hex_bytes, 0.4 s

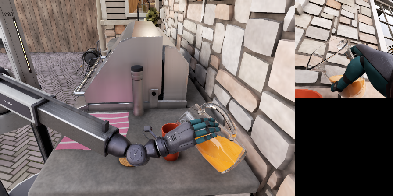R 183 377 492, 90 24 37, 36 -88 -31, 93, tips 15 -16 121, 21 100 120, 4 99 123, -12 99 121, -28 94 102. Camera 564, 0 46 89, 100 1 0

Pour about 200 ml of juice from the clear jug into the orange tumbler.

80480D7E579E8337A016C80D8007FF800800800800800800800800800800800800
